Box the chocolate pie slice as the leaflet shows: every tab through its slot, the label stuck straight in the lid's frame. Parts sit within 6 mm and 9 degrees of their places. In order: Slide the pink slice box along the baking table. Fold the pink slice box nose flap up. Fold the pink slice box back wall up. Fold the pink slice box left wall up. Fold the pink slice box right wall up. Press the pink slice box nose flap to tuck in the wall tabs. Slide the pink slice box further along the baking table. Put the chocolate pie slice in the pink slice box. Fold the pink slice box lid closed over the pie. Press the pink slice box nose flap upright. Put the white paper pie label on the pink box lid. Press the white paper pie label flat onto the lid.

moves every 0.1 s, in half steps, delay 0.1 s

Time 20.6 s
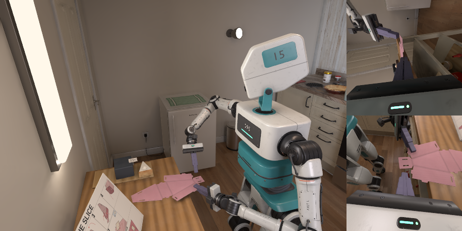C522 R522710529509571430401500486000e567633623 L517708499442520579512598483001e616689401

R512528462501476501500
R511500458501490501500
R508474466
R501454480
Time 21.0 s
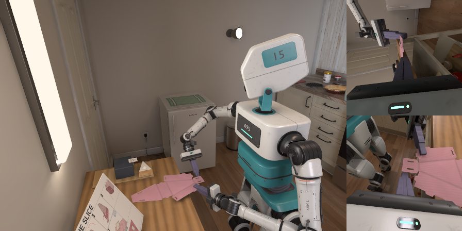C522 R525716522523571433405500467000e562647616 L517708499442520579512598484001e616689401

R498444480
R499446474
R490450474
R482454473
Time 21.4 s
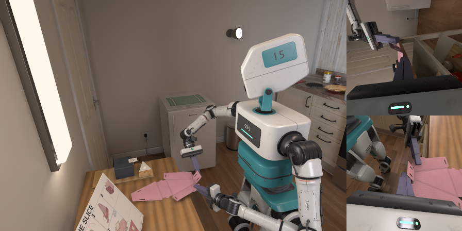C522 R525705517523571433405500468000e560645616 L517708499443520579512598484001e616689401

R475464474
R467476478
R462486481
R461494483
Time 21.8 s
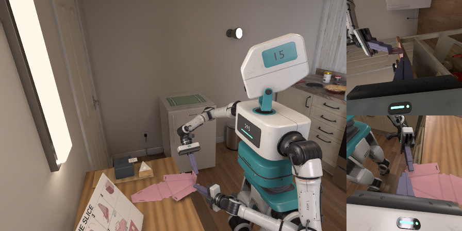C522 R520697512523571433405500467000e555648613 L517708499442520579512598484001e616689401

R471498488
R483498493
hold
hold
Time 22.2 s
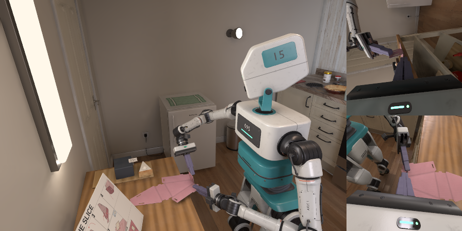C522 R515697510524571434406501467000e551650609 L516708498440519578512598485001e616689402

hold
hold
hold
hold
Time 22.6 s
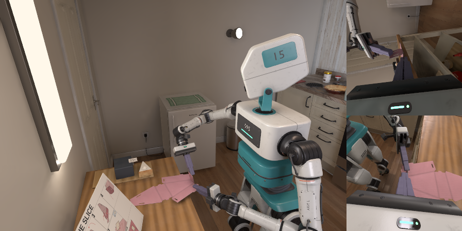C522 R515697510524571434406501467000e551650609 L516708498440519578512598485001e617689402

hold
hold
R506498500
R517498504
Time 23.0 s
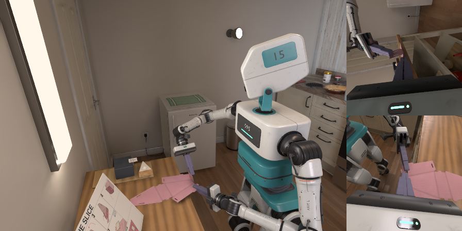C522 R515697510524571434406501467000e551650609 L516708498440519578512598485001e617689402

R522500507
R522502507
R515502505 Le481492482
Le467484465
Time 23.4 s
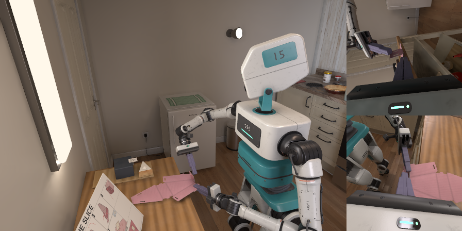C522 R519697511522571433405499468000e554648612 L517708499442519579511598484001e616689401

Re497494503 Le463480461
Le465480467
Le468480473
L504496510504504502500e447470467
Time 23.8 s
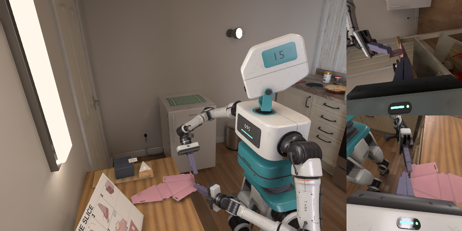C522 R520697511523571433405499468000e554647613 L517708499442520579511598484001e609685394

L502500509510504505500e415450452
L495510494511498506500e409444458
L496512490511498506500e425452476
L499508493511500509500e445470492
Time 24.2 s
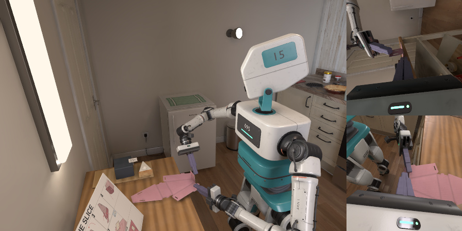C522 R520697511523571433405500468000e554647613 L517709500442513580508599490001e594676386

L501504499514502509500e464488505
L504504502511502506500
hold
L501500501
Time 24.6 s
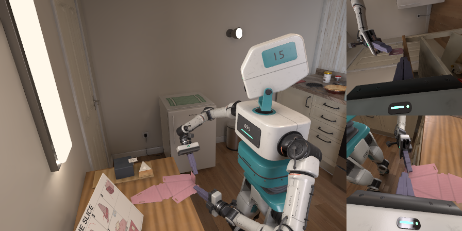C522 R520697511523571433405500468000e554647613 L517710499441501581501600499001e586673386

hold
hold
R497500500
R493500498
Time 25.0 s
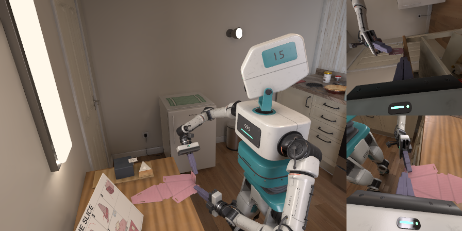C522 R520697511523571433405500468000e554647613 L517710499441501581501600499001e586673386

R492500497
R489500496
R489500496
R489500496
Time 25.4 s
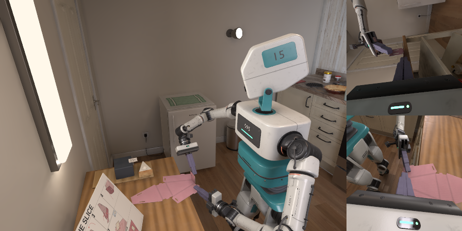C522 R518697511523571433405500467000e553648612 L517710499441501581501600499001e586673386

R489500496
R489500496
R486500496
R486500496
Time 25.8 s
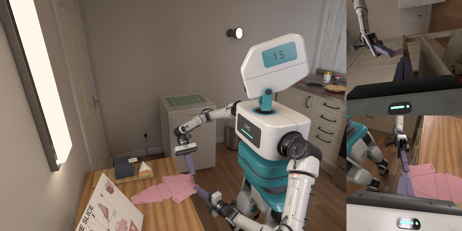C522 R516697510523571433406500467000e552649610 L517710499441501581501600499001e586673386

R486500496
R503498500500500500500 L500500500500500500500
R505498503
hold
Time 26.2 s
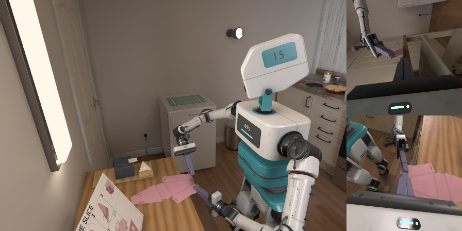C522 R516697510524571433406500467000e551650609 L516710499440501580501600500001e586673386

hold
hold
hold
hold
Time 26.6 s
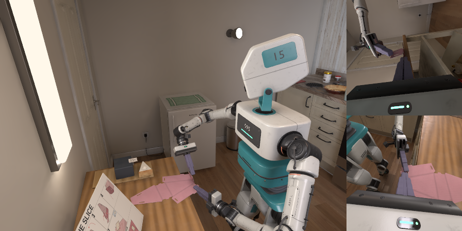C522 R516697510523571433406500467000e551649610 L516710499441501580501600499001e586673386

R518498511501498501500
R530494527501496501500
R508480552
R475472565501498501500 L500500500499500499500
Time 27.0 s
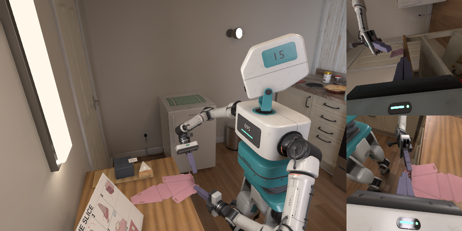C522 R519696513524571434406500466000e554647612 L516710499441501581501600499001e586673386

R445480546510498505500 L497498500489500491500
R427492517515500505500 L497498500480498483500
R426500498517500504500 L508486512482504486500e579544513
R441504496514500504500 L508490509485506489500e595558538
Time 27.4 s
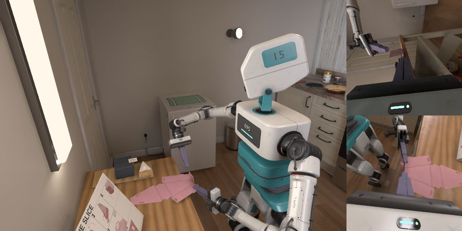C522 R507692522522576439406499465000e551645612 L516709499441513580509599490001e591674385

R452504497510500505500 L497500497485500489500e581550546
R458504497510500505500 L495504491485496489500
R454504496510500505500 L495502494485498489500
R434506495508500503500 L497500500481498485500
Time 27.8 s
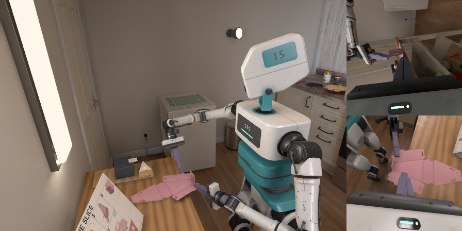C522 R496693521520582446406500465000e542647604 L517708500444526578516597479001e607684393

R413510492505500503500 L499496501474498480500
R400514490504502502500 L499496501470500476500
R397516490 L496498501469500474500
R402514488 L497500503469500474500e426498525
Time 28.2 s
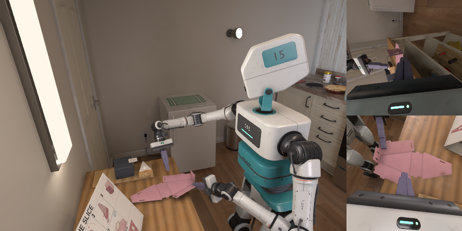C522 R477695519519584449406500465000e531647591 L516706500448547571528588463001e608689402

R409514490500500503500 L500500503472500474500
R430512493 L500498503477502480500
R466506498
hold
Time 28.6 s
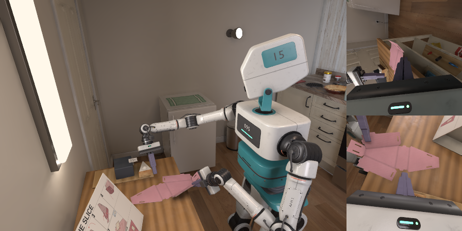C522 R460697517520584449406500465000e520642573 L515705500456566561540575448001e594689408

L501502501499500499500
hold
L500502500
L500502500495500497500
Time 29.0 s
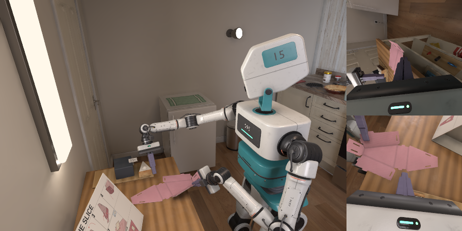C522 R460697517519584449406499465000e520642572 L516705500456566561541575448001e592688408

L498500504481500490500
L498498507468500485500
L498500507465498485500
L500502506465496491500
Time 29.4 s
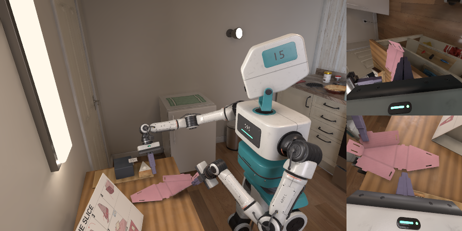C522 R460697517518584449406499465000e520642572 L515705501462578549546562437001e584686413

L501504504464496502500e433464530
L500508506464496508500e430454517
L500508506465494512500e431450521
R500512494 L501508504472496511500e448460522
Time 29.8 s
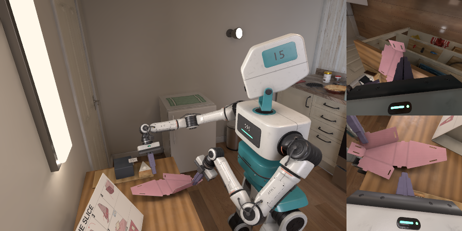C522 R460697517518584449406499465000e520642572 L515706502458588525548544424001e568679421

R507536481 Le475478511
R511550467 L500500500497500500500
R514542458
R512528465 L499498501502500493500
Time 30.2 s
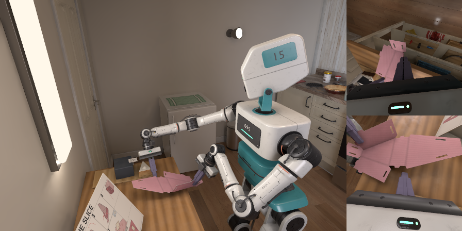C522 R462705512519584449406499465000e520645571 L515706503455588516548539421001e562674424

L497496500507500483500e484480491
R502502496 L497492500510500475500e474468483
R500500500 L495492497510500472500e473466481
L496494498510500472500e478472487
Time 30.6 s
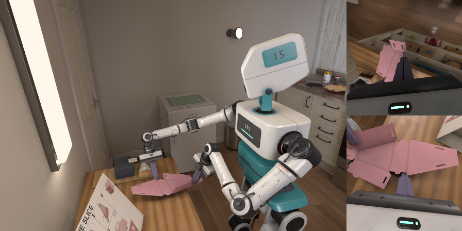C522 R463707509518584449406499465000e521647569 L515705503467592520553536423001e558670422

L496494498510500475500
R505496503 L497498500508500479500
R518486505
R529482509 L500504500500500497500
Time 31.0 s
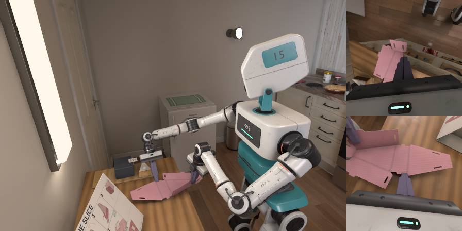C522 R464707509518584449406499465000e521648570 L514703502483595527558532425001e555665421

R538486512
R539494511 L493504498500498500500
R534498508
R524498506
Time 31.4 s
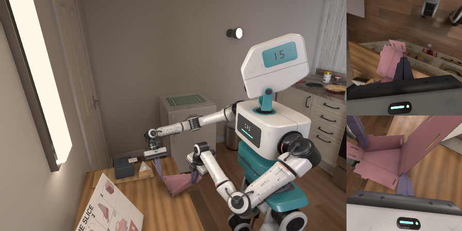C522 R470703512518584449406499466000e525649579 L514703502484595527558531425001e555665421

hold
hold
hold
R507502502
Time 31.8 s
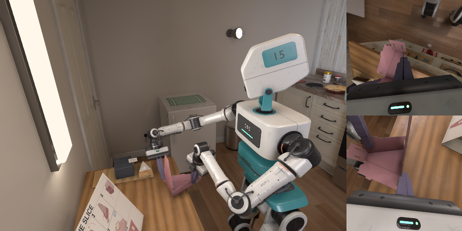C522 R472703512518584449406499465000e527650582 L514703502484595527559531425001e555665421

R512500505 L499502499
hold
L499500499
hold
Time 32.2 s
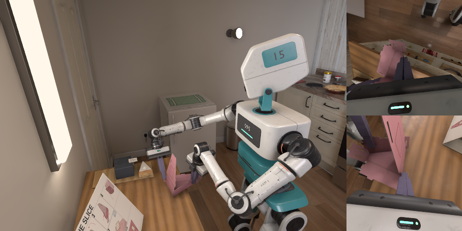C522 R474703513518584449406499465000e528650583 L514703502484595527558531425001e555665421

hold
R501500501
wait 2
R496502498
R495502497
R496500498
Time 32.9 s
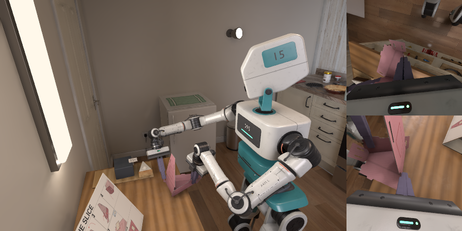C522 R473703513518584449406499465000e527650583 L514703502484595527558531425001e555665421

L500500500
hold
hold
R496500498
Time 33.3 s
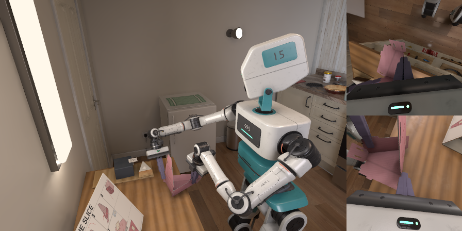C522 R473703513518584449406499465000e527650582 L514703502484595527558531425001e555665421

hold
hold
R499500499
hold
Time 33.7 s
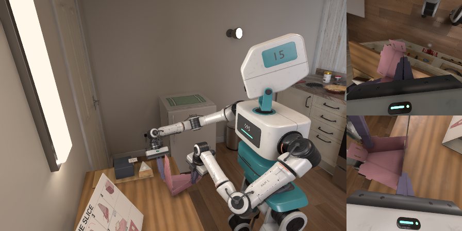C522 R473703512518584449406499465000e527650582 L514703502483595527558531425001e555665421

R500500500
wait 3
R501500501
R504500502
L499500501493500495500
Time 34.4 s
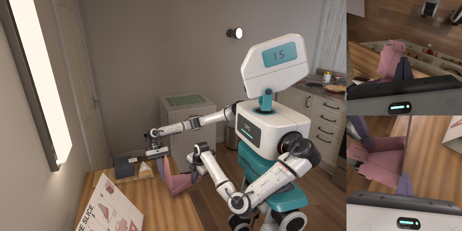C522 R473703512518584449406499465000e527650582 L514703502483595527558531425001e555665420

L497498503485500489500
L496498504484498488500
L497498505484498488500e475466535
L497498503484500488500e471456531
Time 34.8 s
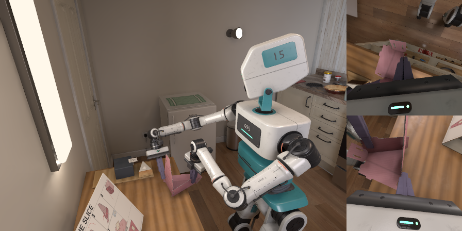C522 R473703512518584449406499465000e527650582 L514703503490598519560521423001e551661426

L496498504484500488500e471452531
L496500504484500488500e474450531
L497498503485500489500e480454531
L499498501
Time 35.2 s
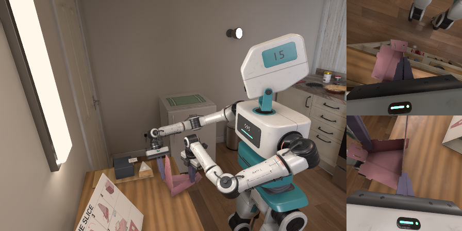C522 R473703512518584449406499465000e527650582 L513703504500600506561505421001e545651434

hold
hold
hold
hold
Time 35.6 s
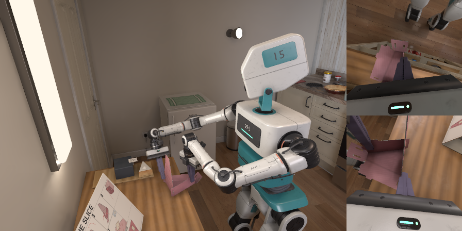C522 R473703512518584449406499465000e527650582 L513702504502600503561501421001e544648436

hold
R493490528
R491482556499502499500
R523488568490508498500
R561500563483512496500
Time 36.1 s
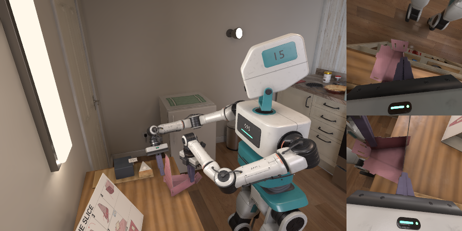C522 R472701520518583447406499466000e528648585 L513702504502600503561501421001e544648436

R583510555478518496500
R591514545473520494500
R595518541471520494500
R593518538471520494500
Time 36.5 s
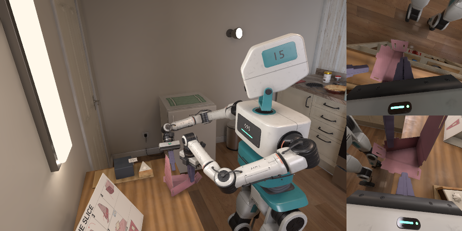C522 R488703530513574434402498478000e547650606 L513702504502600503561501421001e544648436

R589522534473518494500
R579528523478516493500
R554542498486510493500
R529550472
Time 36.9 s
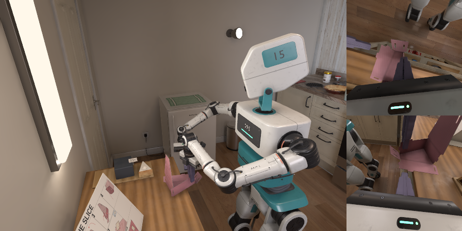C522 R508709538504559419400499494000e567640621 L513702504502600503561501421001e544648436

R513536457
R506514455500500500500
R502482469
R501458486
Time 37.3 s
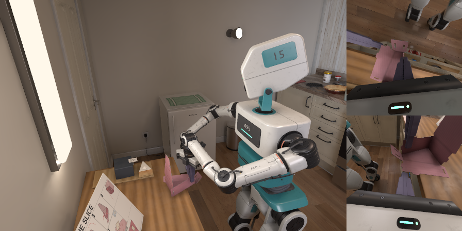C522 R511714529504557418400499494000e568646619 L513702504502600503561501421001e544648436

R495450486
R493456474
R491464465 L500500500499500499500
R490472461
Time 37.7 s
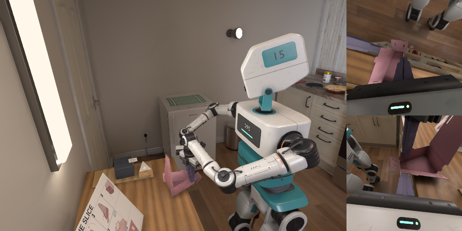C522 R510705524504558418400499494000e567643620 L513702504502600503561501421001e544648436

R492482464
R498490470
R499496477
R500498482
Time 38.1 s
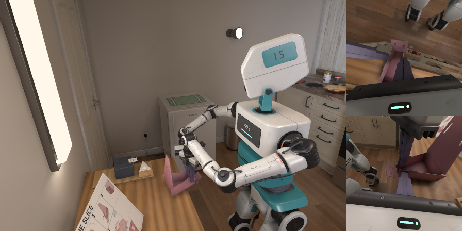C522 R509701517504558418400499494000e564645618 L513702504503600502562500421001e544648436

R501500489
hold
R502500496
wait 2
R511506522500496500500
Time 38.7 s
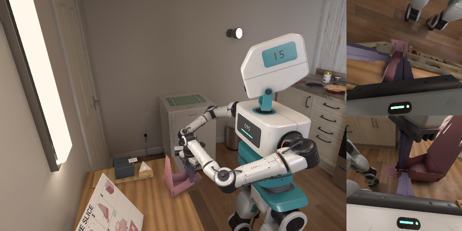C522 R508701516504558418400499495000e563646617 L513702503503600502562500421001e544648436

R520512547503492500500
R527518548510484502500
R532520536515474502500
R534522529518470503500
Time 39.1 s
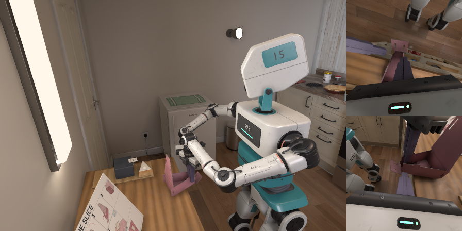C522 R512703523509560421401499488000e565643619 L513702504503600502561500421001e544648436

R535526525517470504500
R535542515514478504500
R533556501510486502500
R530548479
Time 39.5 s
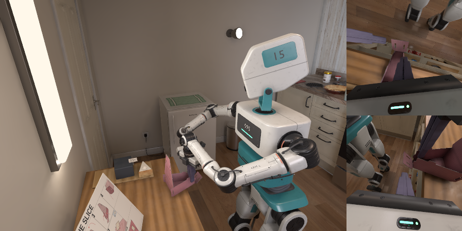C522 R520710528522570432405499468000e563644618 L513702504503600503561500421001e544648436

R522528464
R515500463
R509474471
R503458479
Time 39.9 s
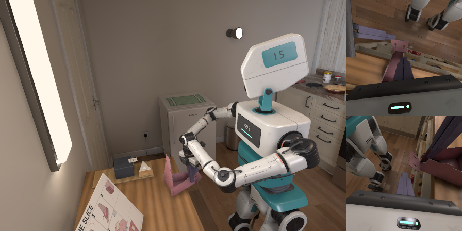C522 R525716522524571434406499465000e562649616 L513702504503600502561500421001e544648436

R500452484
R497450481
R496452477
R492456475
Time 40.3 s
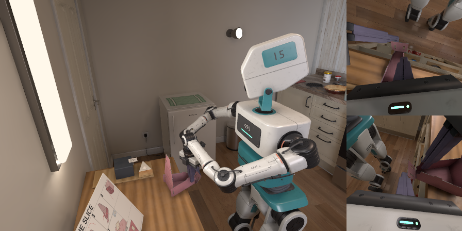C522 R525706518524571434406499465000e560647616 L513702504503600502561500421001e544648436

R486462478
R481472482
R480482486
R486490491
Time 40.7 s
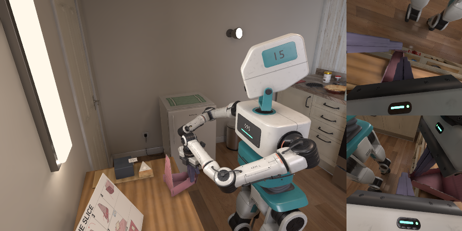C522 R522698513524571434406499465000e556648613 L513702504503600502561500421001e544648436

hold
hold
hold
R496500498
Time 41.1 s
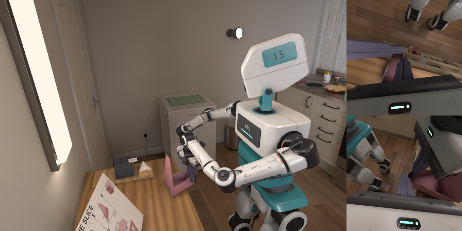C522 R520697512524571434406500465000e555649612 L513702504503600502561500421001e544648436

hold
hold
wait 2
R497500500
R496500498
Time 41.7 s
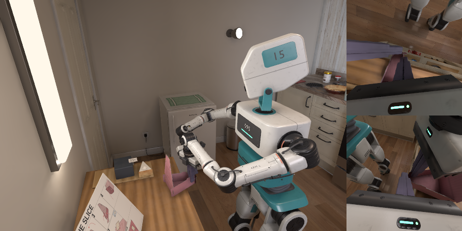C522 R520697512524571434406500465000e555649612 L513702504503600502562500421001e544648436

hold
hold
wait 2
R496500498
hold
